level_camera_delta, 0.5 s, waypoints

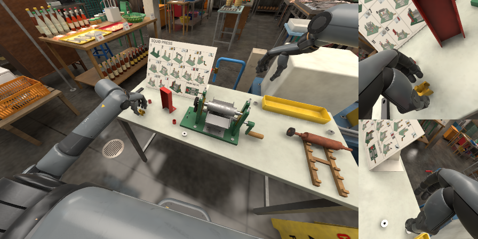R 380 271 487, 0 100 0, -35 0 94, 52, tips 17 12 123, 27 81 125, 6 81 125, -16 81 121. L -213 474 466, 0 100 0, -38 0 -93, 39, tips 17 -19 123, 26 -74 125, 6 -75 124, -15 -75 121. Base. Head 14 50. Camera 1310, 0 77 64, 100 0 0

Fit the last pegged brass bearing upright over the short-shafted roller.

R500500500500500500501t500500500i500500500m500500500r500500500 L500513500500500500499t500499500i500502500m500502500r500502500 B500500500
